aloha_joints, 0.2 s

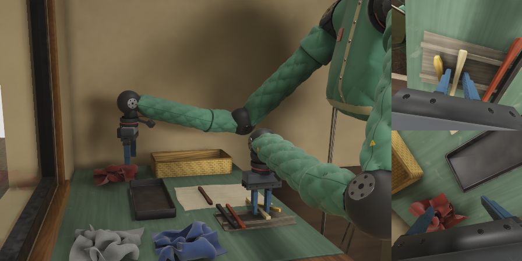R joints 37 20 -32 83 35 -105 28, 854 -198 112, 0 0 -100, 0 100 0, 110. L joints 29 41 -76 128 37 -93 4, 408 84 26, 0 0 -100, 97 25 0, 28. Torso joints 826. Base. Camera 600 1159 467, 1 -98 -18, -100 -1 1
[0.501, 0.717, -1.331, 2.228, 0.643, -1.620, 0.069, 0.26, 0.645, 0.351, -0.563, 1.448, 0.607, -1.837, 0.490, 1.00, 0.826, 0.000, 0.000, 0.000]

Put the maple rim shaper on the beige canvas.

[0.500, 0.718, -1.330, 2.228, 0.644, -1.619, 0.068, 0.22, 0.645, 0.351, -0.563, 1.448, 0.607, -1.837, 0.490, 1.00, 0.826, 0.000, 0.000, 0.000]
